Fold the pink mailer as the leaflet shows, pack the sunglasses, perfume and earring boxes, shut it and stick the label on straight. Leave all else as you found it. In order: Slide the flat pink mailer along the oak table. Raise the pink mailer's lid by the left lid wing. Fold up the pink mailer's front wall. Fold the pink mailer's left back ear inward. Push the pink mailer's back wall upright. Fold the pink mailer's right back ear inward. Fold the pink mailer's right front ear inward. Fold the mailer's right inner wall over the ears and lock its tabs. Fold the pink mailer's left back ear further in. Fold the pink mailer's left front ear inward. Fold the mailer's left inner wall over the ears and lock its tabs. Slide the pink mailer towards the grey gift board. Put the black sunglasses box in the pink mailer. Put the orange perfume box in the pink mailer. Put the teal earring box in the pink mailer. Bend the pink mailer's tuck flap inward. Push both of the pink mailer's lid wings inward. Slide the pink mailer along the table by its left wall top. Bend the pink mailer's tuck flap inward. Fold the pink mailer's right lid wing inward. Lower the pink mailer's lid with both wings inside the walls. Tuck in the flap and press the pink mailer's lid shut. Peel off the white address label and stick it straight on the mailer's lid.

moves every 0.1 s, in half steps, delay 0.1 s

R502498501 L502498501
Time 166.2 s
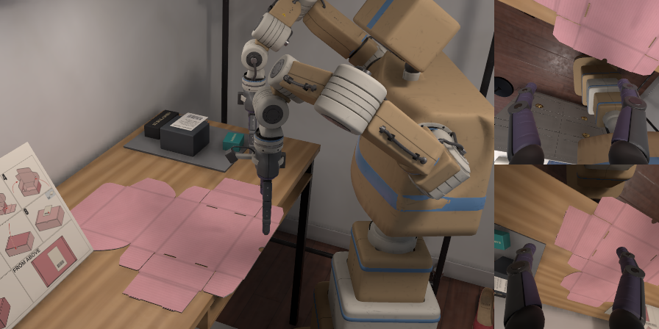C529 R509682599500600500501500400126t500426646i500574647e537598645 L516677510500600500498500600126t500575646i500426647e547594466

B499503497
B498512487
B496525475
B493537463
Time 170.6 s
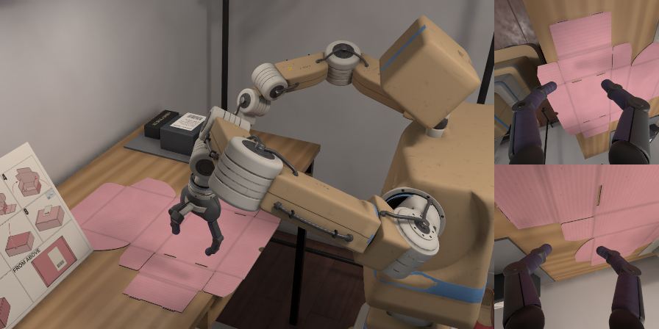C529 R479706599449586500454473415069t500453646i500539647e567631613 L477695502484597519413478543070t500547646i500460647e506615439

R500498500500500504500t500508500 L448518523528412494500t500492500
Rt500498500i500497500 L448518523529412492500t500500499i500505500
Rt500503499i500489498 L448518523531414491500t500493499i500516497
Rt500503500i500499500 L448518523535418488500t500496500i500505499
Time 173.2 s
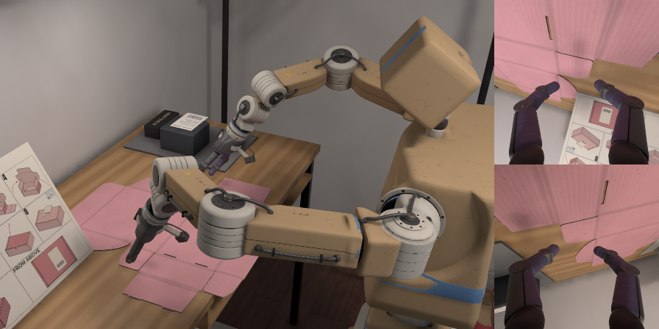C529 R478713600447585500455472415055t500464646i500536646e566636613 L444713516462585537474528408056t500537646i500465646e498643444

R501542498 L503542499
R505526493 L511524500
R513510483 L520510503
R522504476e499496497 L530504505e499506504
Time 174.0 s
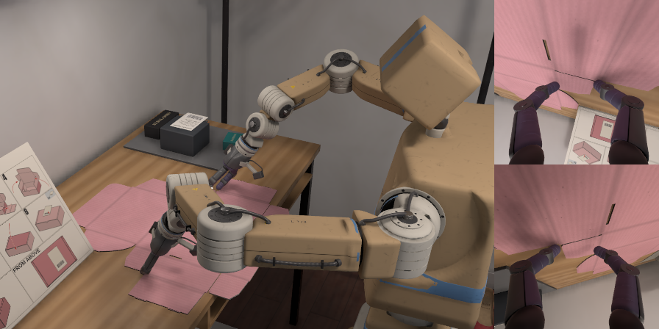C529 R486719595446584501455472415053t500466646i500536646e568638616 L453719517461584537473528408054t500535646i500465646e498647441

R567502493499502497500 L565504493
R555502495t500495501 L556502494t500503500
R534502496 L534502496t500503501
Rt500494501 Lt500503501
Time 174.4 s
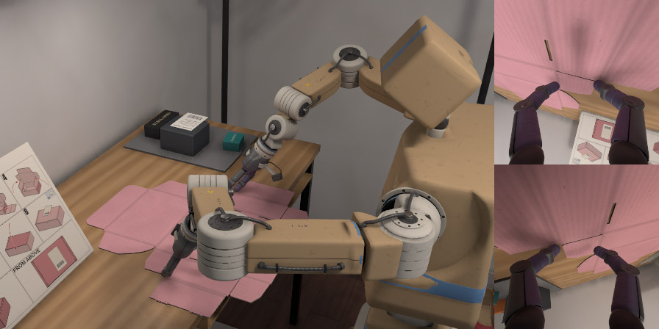C529 R498719594446584502454472416054t500465646i500536646e574636623 L465719516461584537472528408054t500536645i500465646e498647437

Lt500503501
L505504498
R504500500498500499500t500488500i500506500 L504500500t500497501i500506501
R504478500t500476499i500515500 L495482502t500496500i500510500
R507454494499500497500t500474498 L481462505506500496500t500495500i500505500
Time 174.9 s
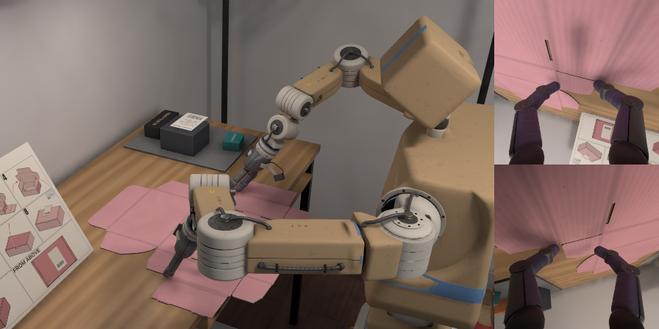C529 R499718594447585501454473416069t500455646i500541646e575636623 L465718516462585537472528408048t500534646i500469647e498647437

R520452458503494493500t500486499i500510500 L454456504528494487500t500499500i500505500
R541470420508490486500t500502500e465460450 L429468496552490477500t500496499i500505499
R553488394512488481500t500507501 L412480490566488472500t500489498i500516496
R558498387512486479500 L405488490571486471500t500495500i500502500
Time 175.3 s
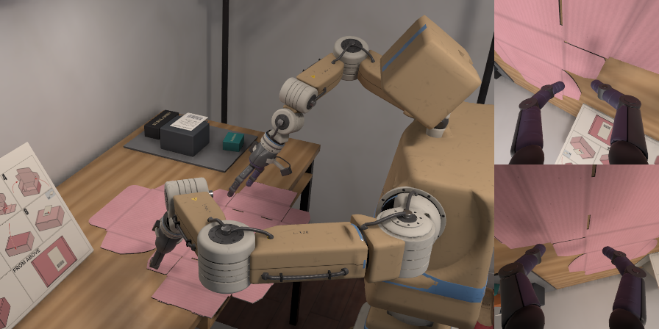C529 R505712580454589502457480412089t500445646i500550647e570628615 L451712517471575559484557420034t500528645i500477646e499651428

R560502388510486478500t500503500 L410498500563488475500t500495500i500507499
R562504389510486478500 L423506518550490483500t500502501i500493502
R560504392510486478500t500501500e458484396 L447512531529494492500i500495501
R559506396510488480500 L470514534
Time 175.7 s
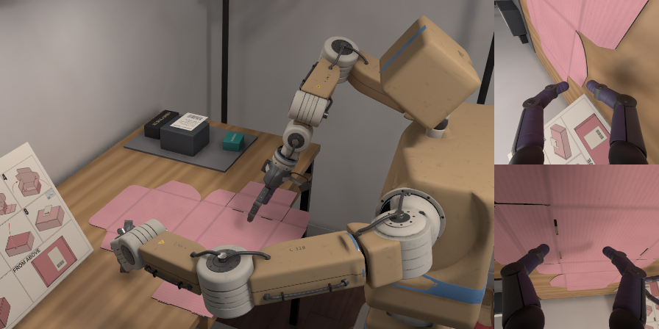C529 R518713556467594505464493407086t500448646i500550647e561624596 L435713520476554580499583444031t500525646i500477646e500661434

R547518417508490484500 L487506523
R531534446506492490500 L498500510
R517540472502496494500
R507536492
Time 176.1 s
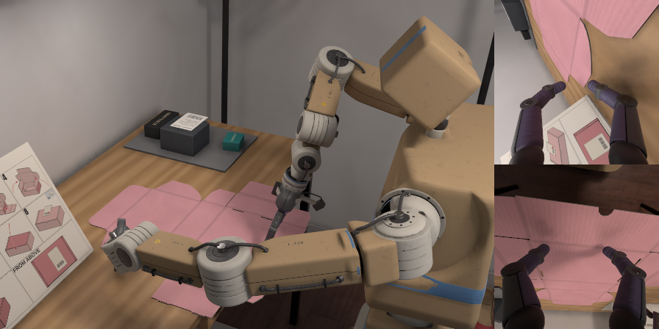C529 R525718544475596508469500405086t500448646i500550646e556625583 L433714523476553581499583445034t500526646i500475646e499662439

R504528501
R503520503 L505498504
R504512501 L502500522
L498502544
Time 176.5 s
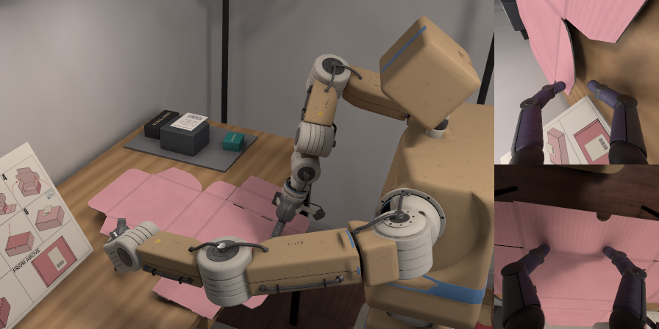C529 R525724543475597508469500405086t500449646i500551646e555630582 L432714524475553581499583445034t500526646i500475646e499662439

L498502555
R502496501t500500501 L500502551
R502482501501500503500 L501500530
R499466502502500507500
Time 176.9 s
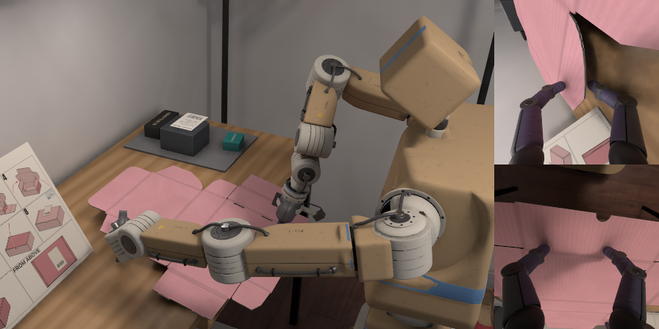C529 R525723543475596509469501405086t500448646i500551646e555630581 L431716535476553581499583445034t500526646i500475646e501662455

R490456505502498516500 L504496500
R479460511505494526500
R462476520507488537500
R449494528510484547500e499502502
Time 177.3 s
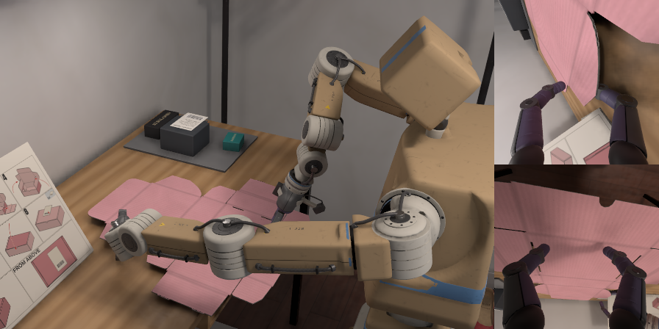C529 R519716546458590511474499404086t500448647i500551646e556625582 L431716535475553581499583445035t500526646i500475646e501662456

R442504529512482552500e494516498
R444508528511482549500e491530501
R465518519507488533500e490536503
R486528510504494519500
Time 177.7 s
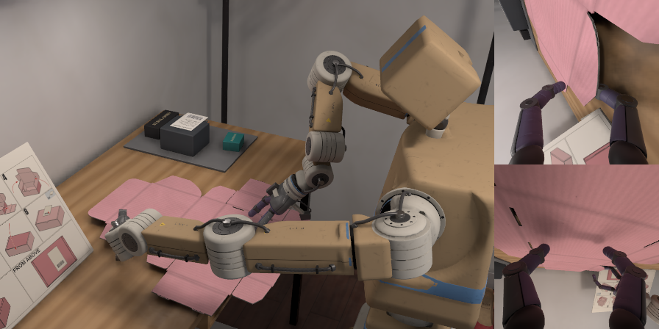C529 R508717551433573510484500401086t500448647i500551646e555628582 L431716535475553581499583445035t500526646i500475646e501662456

R499530504
R502524501
R504514501
hold
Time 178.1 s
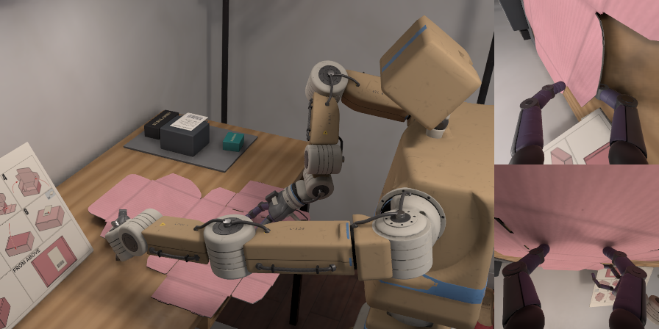C529 R507721551428569510486500401086t500448646i500551646e554634581 L431716535475553581499583445035t500527646i500475646e501662456

Rt500500499
hold
hold
Ri500500501
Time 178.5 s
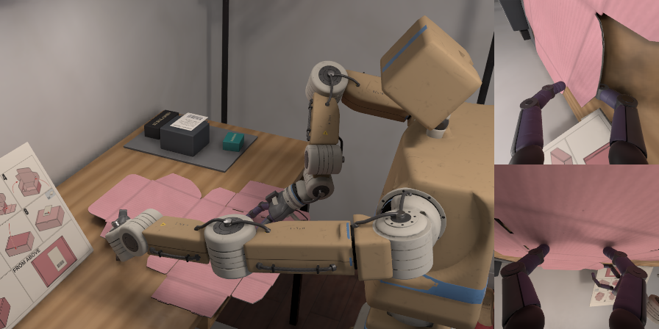C529 R506721551428569510486500401086t500448645i500551646e554634581 L431716535475553581499583445035t500526646i500475646e501662456

L506494500
Rt500501501
hold
Ri500500502
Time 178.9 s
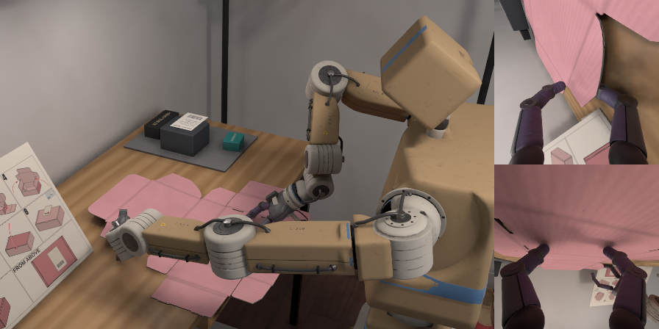C529 R506721551428569510486500401086t500448646i500551646e554634582 L431716535475553581499583445035t500527646i500475646e501662456

hold
L506496500t500499500
L510486497499504504500
L515468495499512508500t500498500
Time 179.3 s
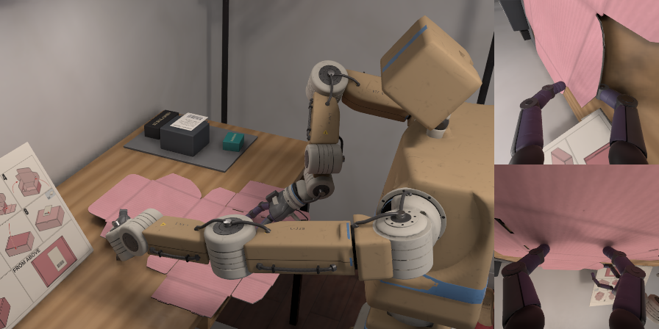C529 R507721551428569509487499401086t500448646i500551647e554634582 L431716535475553581498583445036t500527646i500475646e501662456

L520452493499520515500
L526444493497526520500t500498500
Ri500501500 L532438489494530526500
L542430484495538530500
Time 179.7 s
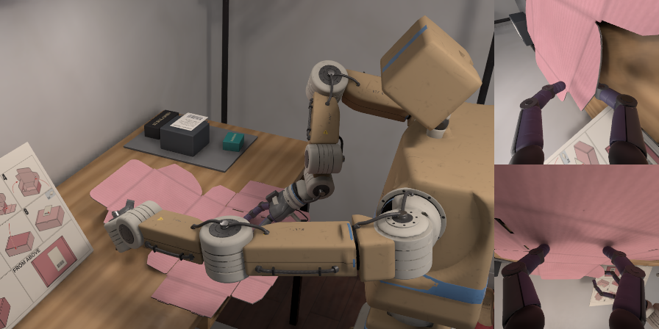C529 R507721551428569509487499401086t500448646i500551647e554634582 L436705533482552584476580445036t500527647i500475646e499656446

L555428478497544535500e494452442
L566432472498548538500t500497499
L577440467500550540500t500496499
L584450466499548542500
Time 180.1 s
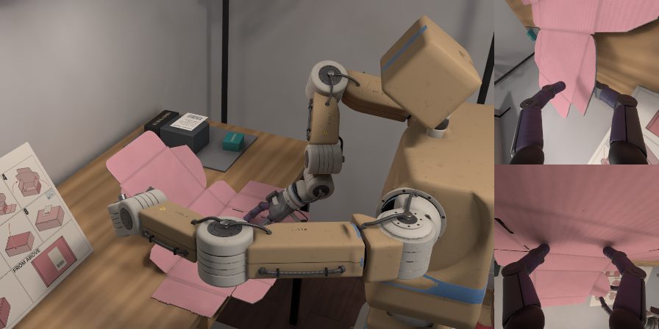C529 R507721551428569510486500401086t500448646i500551647e554634582 L447692528494550586443569456036t500527647i500475646e498649436

L589460463499548547500
L595470459500546551500t500496499
L595484459502546552500
L594500457501546554500
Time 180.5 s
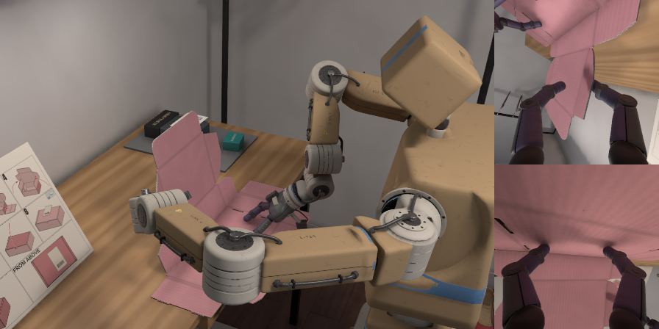C529 R507721551428569510486500401086t500448646i500551647e554634582 L468685518506551586409537484036t500527647i500475646e503642415

L589514459502544552500
L581524460503544548500t500496498e524500454
L574530464504540545500e522500459
L566536467504536540500
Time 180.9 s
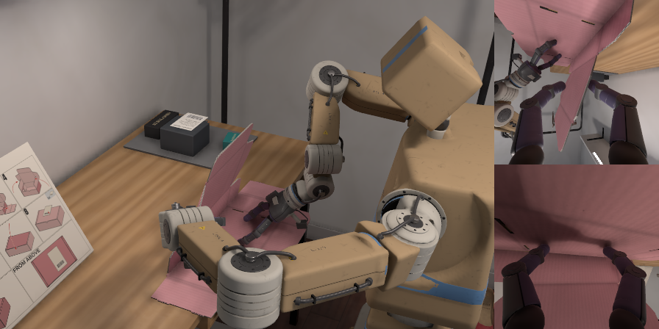C529 R507721551428569510486500401086t500449646i500551647e554634582 L485690510513552584401501514034t500525645i500475646e509642404

L558536473503528531500
L550536476502520522500t500498500
L521514491502508507500
Rt500500501 L486486510498494489500
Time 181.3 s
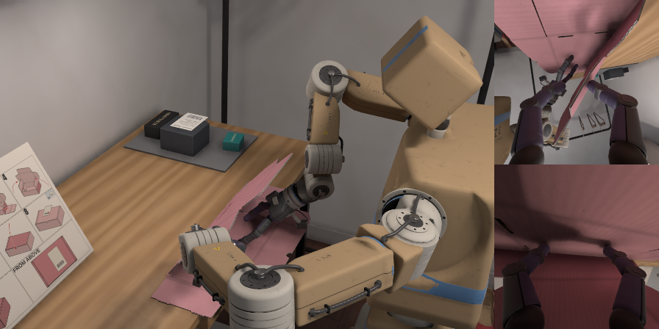C529 R507721551428569510486500401086t500448646i500551647e554634582 L494697505516553584405484528033t500524645i500475646e512644399

L453460529496478471500t500499500
L429448541495464457500
L413450548493456446500t500501500
L407462552494452442500t500501501
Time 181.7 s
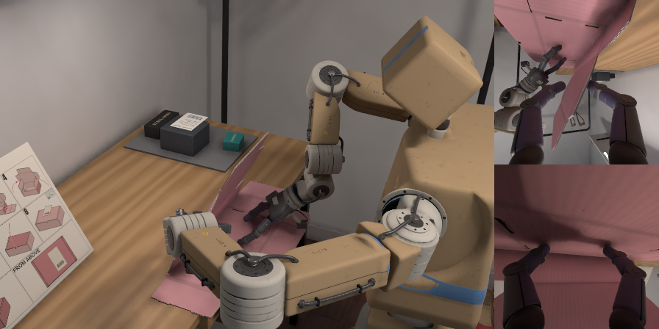C529 R507721551428569510486500401086t500449647i500551647e554634582 L480688512512552585401514505033t500524645i500475646e507641407

L405478552497450441500t500501501
Rt500500499 L403492546497450441500t500501501
L405506536498452444500
L410518523499456452500
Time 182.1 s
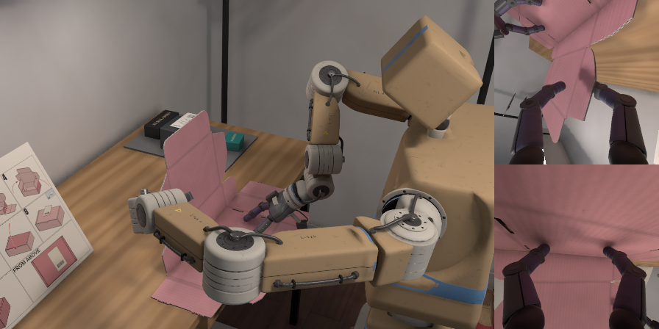C529 R507721551428569510486500401086t500449646i500551647e554634581 L462686521506551586416549477034t500526646i500475646e502642419

L426522491497468469500
L457518449495486492500
R503502499 L506518427484508520500e512476457
R502486501500502494500 L569526432470530546500
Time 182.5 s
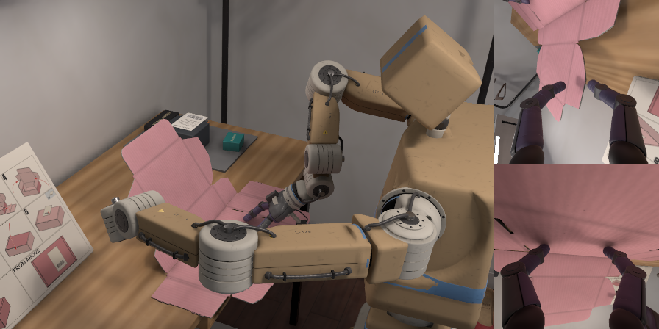C529 R507721551428569509486499401086t500448646i500551647e554634582 L450691514500555584428558462034t500526647i500475646e500643424

R497478503498508484500t500500501 L613532440459544563500
R489480506492516469500 L628532446457548567500
R484488509489520457500 L632536456454550564500
R480492507486520452500i500499500 L635540472453550557500e511456498
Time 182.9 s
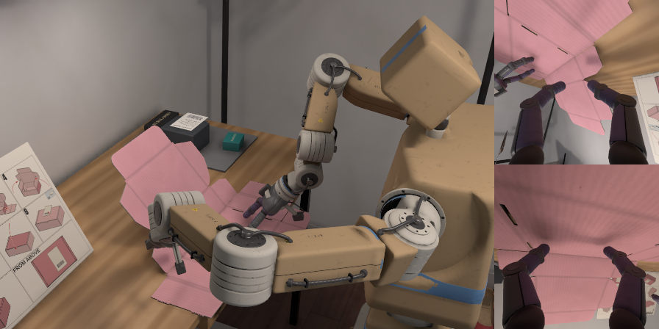C529 R505719552440579512479499402087t500448646i500552647e555630584 L471698503494573568404514476034t500526647i500475646e506636411

R480494507486520452500 L636542496452548548500
R482496508487520455500 L633540523453540533500
R485502507487518461500 L635542539453536527500
R492512503492510476500 L628542545455534523500
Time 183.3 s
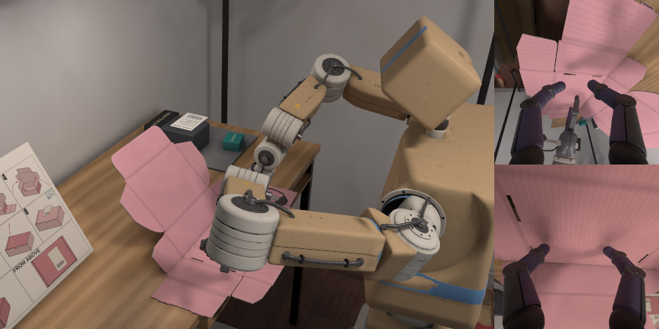C529 R501719554475596509463500407087t500448647i500551647e554631581 L502709504486590540403479513034t500526647i500475646e503624427

R499520504496506488500 L618538543460530521500e513454708
R501522503 L599530533466524517500
R503520503 L567520521477516510500
R504522501
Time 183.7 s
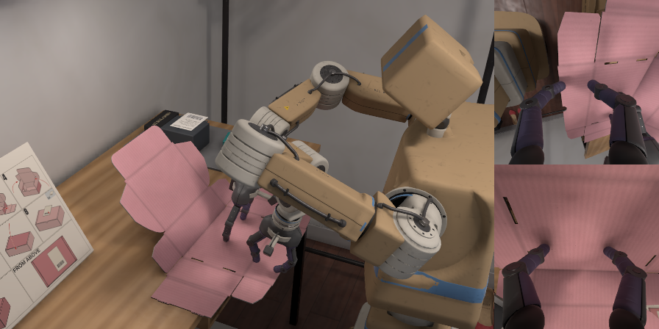C529 R500721554481598508461500408087t500448646i500552646e554633579 L521715510479595522410472535034t500526647i500475646e507617459

L506500502
L500498500500500500500
Rt500501500
hold
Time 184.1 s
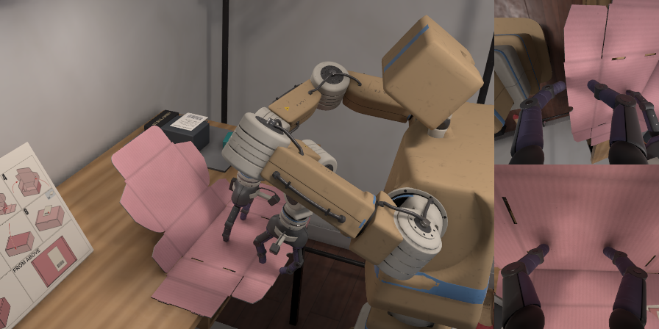C529 R500721554481598508461500408087t500448646i500551646e554634579 L523716511479596520411472536034t500526647i500475646e509617466

L504510501505500508500t500508499i500492500
L508532501513498522500
Ri500499502 L502540505517500528500
L484532515515500523500t500502500
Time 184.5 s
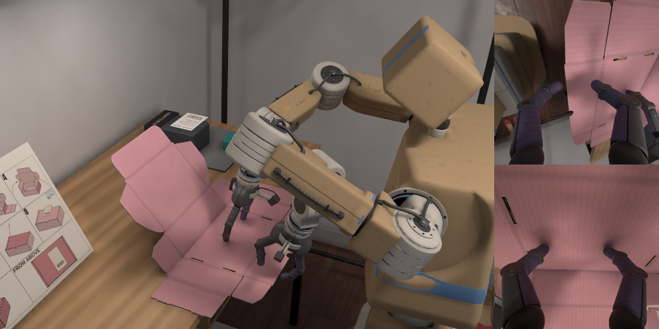C529 R500721554480598508461499408087t500448645i500551646e554634579 L523720511469592525414462534047t500532646i500468646e511619472

L473510515510500512500
R504520501t500501501 L472484513505502498500
L475458510501502485500
L476444508500504478500i500501500
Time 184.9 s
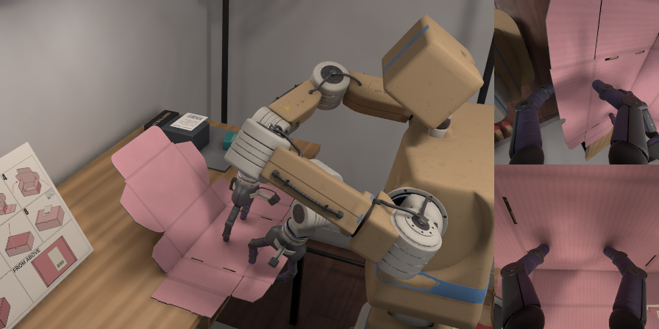C529 R500721554480598508461499408087t500448646i500551646e554634579 L517720514467589531415458532054t500533646i500463647e508622469

Rt500502501i500499502 L465438514497504473500i500505500
L450440524493504467500i500508499
L437450530492504471500i500511499e496488454
L427466534493504478500i500513499e500496489
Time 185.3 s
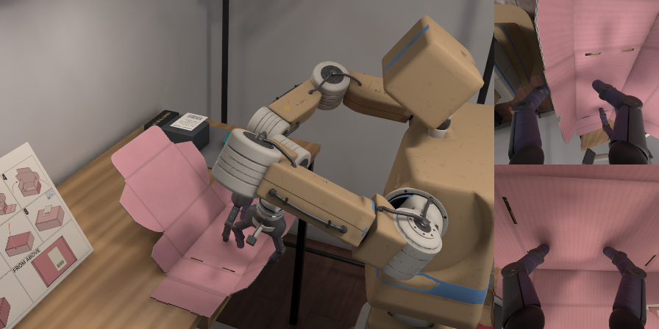C529 R500721554480598508460499408087t500448646i500551646e554634579 L510710517485595528410475535058t500533646i500459647e505619455

Ri500499502 L427490534i500515499
Rt500502501 L431510529506500502500i500516498
L444522524512498513500i500515498
Rt500502501 L458526516514498518500i500513498
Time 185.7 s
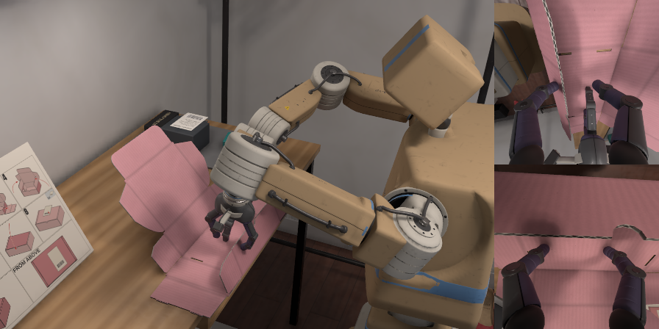C529 R500721554480598507460499408087t500448646i500551647e554633579 L496709524490595528409480537053t500533646i500464647e504620454

L472510513511498515500i500513498
L479482509i500515499
L470454506i500519499
Rt500504500i500496500 L456430498504496501500i500520498
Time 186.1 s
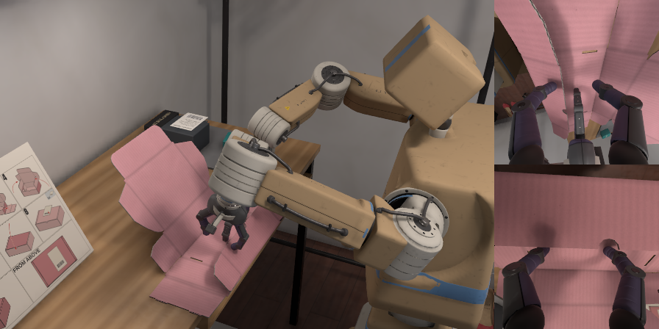C529 R500721554480598508460499408087t500448646i500551647e554634579 L489706526483593533410472534051t500533646i500466647e504621452

Rt500506500i500492500 L440436473511488483500i500515498
L431464435522476453500i500496500
Rt500505501i500493501 L421494405530466432500i500490501
Rt500504501i500494501 L417510393536460424500i500489502
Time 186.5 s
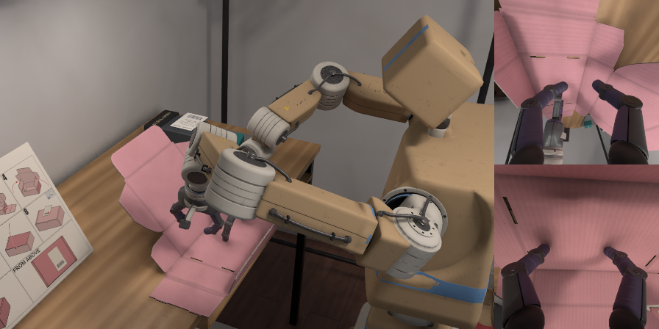C529 R500721554480598508460500408087t500448646i500551646e554634579 L475699514504589544401496517043t500533646i500474645e502625436

Rt500503500i500495501 L423530417531464435500i500493501
Ri500497501 L428558460522474453500
Rt500503500 L442570501513486473500
Ri500498501 L459566523e493570591
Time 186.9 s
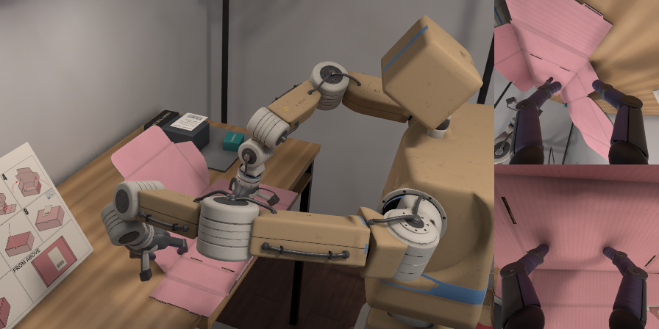C529 R500721554480598508460499408087t500447645i500551645e554634579 L461707503524575561405530500049t500533646i500468647e499637436

Rt500502501 L477548526e500552566
Ri500498501 L494522517e500524528
hold
hold
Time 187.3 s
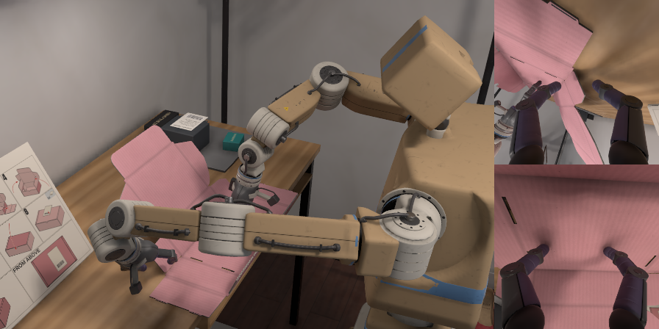C529 R500721554481598508460500408087t500448645i500551645e554634579 L456716507525574562405532500050t500533646i500467647e498647448

hold
hold
hold
L501498503
hold
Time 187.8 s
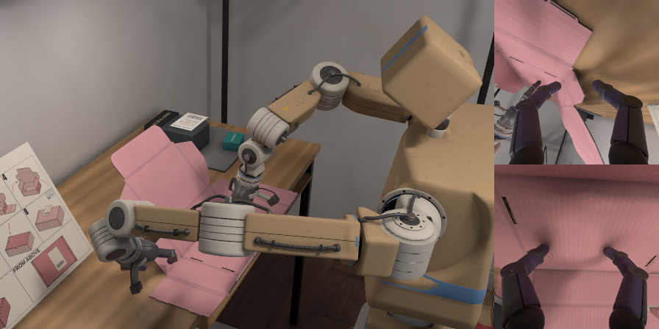C529 R500721554481598508460500408087t500448645i500551645e554634579 L456716507525574562405532499050t500533646i500467647e498647448

hold
hold
L515508523503500510500t500506500i500494500
Rt500501501 L527516547508502518500t500515500i500485500
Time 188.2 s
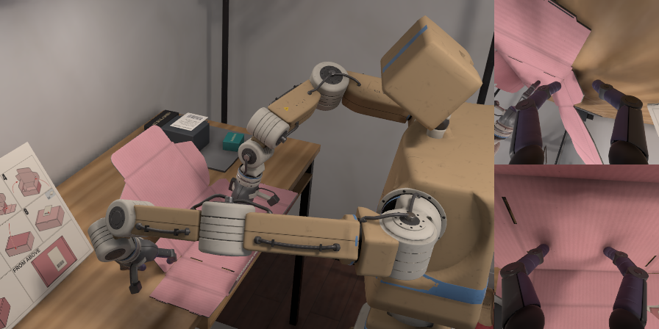C529 R500721554481598508460500408087t500448645i500551645e554634579 L456716508524574562405531499050t500533646i500467647e498647449

L535514559510502525500
L541508556512502526500
L552486533509500521500
L563464503505500510500
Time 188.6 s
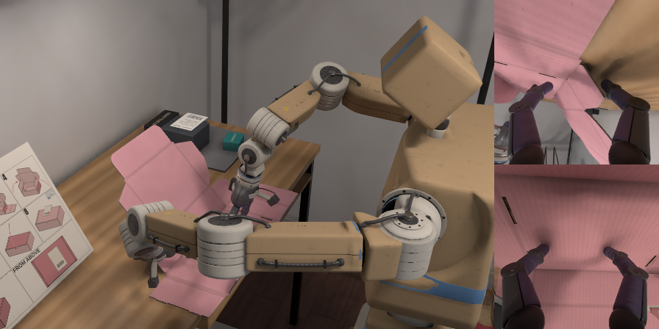C529 R500721554481598508460500408087t500448646i500551645e554634578 L463719519513573567401515503078t500548646i500453647e498649439

L571454499502500505500
L572460514
L559468537501502498500
L540478545498502493500
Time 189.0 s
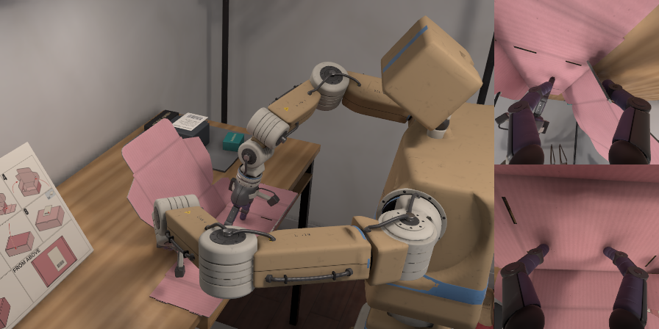C529 R500721554481598509460500408087t500447646i500551645e554634579 L478710522510572568401511502081t500550646i500453647e499646427

L499496519
L463512486497500492500
L452524490494500483500e495496554
L458528516489500472500
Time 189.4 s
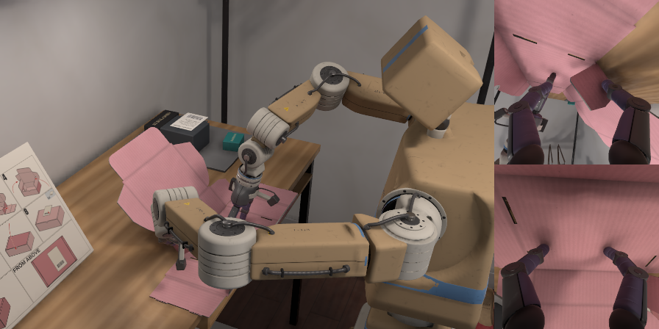C529 R500721554481598509460500408087t500448646i500551645e554634578 L474711522514573567402517502080t500549646i500453647e499646431

L464524533485500471500
L484514543489500479500
L503504553494500489500
L520504538502500507500
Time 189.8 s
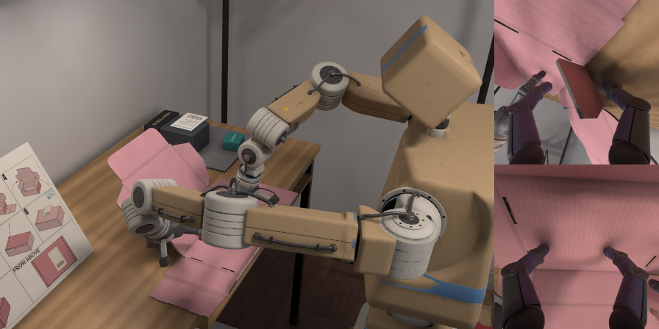C529 R500721554481598509460500408087t500448646i500551645e554633578 L469716530528574561406535501080t500549646i500452647e499647455

L525504512510498525500
L524500494516498536500
L523498490517500539500
L524502492517500539500
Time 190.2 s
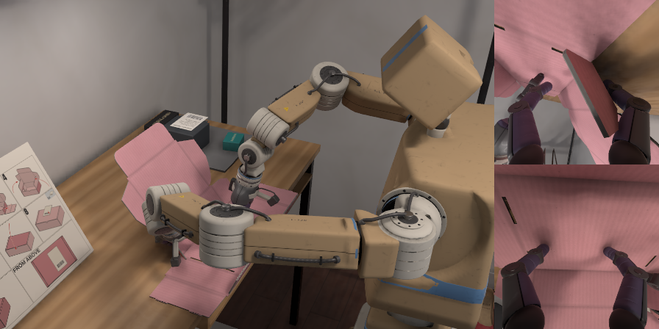C529 R500721554481598509460500408087t500447646i500551645e554633578 L473717532515573566402518502080t500549646i500452646e498649446

L525504497517500539500
L523506496518500537500
L520508497517500534500
L520510497513500527500
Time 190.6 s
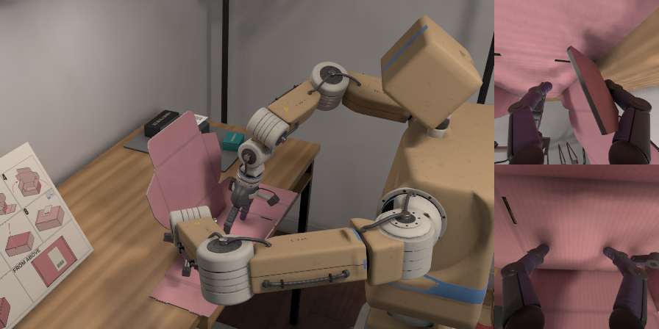C529 R500721554481598509460500408087t500447646i500551645e554633578 L477718531494565576401487502081t500550646i500452647e500655428

L519512496507500515500t500498501
L513514499503500508500t500497501
L509518499e500506500
R508502501 L505520498t500496500e499502502
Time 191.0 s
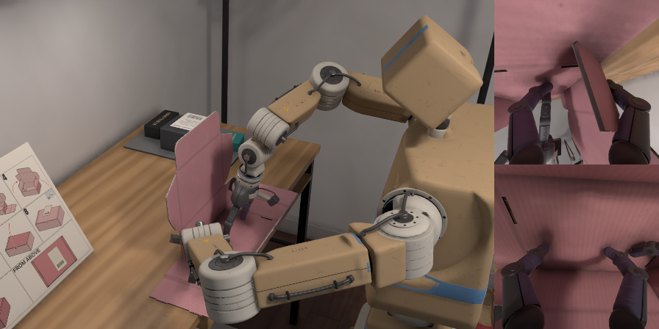C529 R500721554481598509460500408087t500448646i500551645e554634578 L479719531489561579402480501079t500550646i500454646e501658425

R513478501 Li500497501e500508506
R524454522499482508500i500499501e519454552 L503518499i500496501
R536440550498460521500i500501501 Lt500497500i500495502
R550452583497442531500 Lt500498500
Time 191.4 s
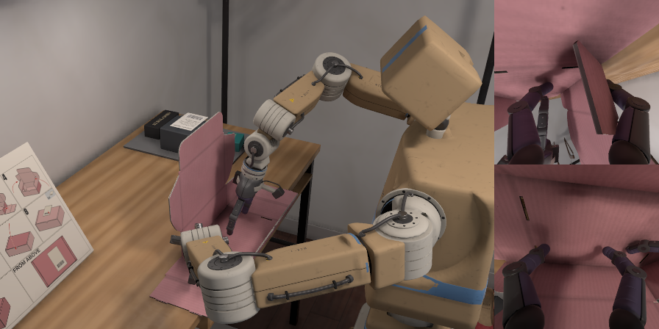C529 R504714558474596505473498404085t500449646i500551646e558626590 L479720531490560579402481502077t500548646i500455646e501658425

R553468602496428539500 Li500494502
R557482609495422541500
R556484611495420541500
R548488610495422541500e671560634 Li500493501
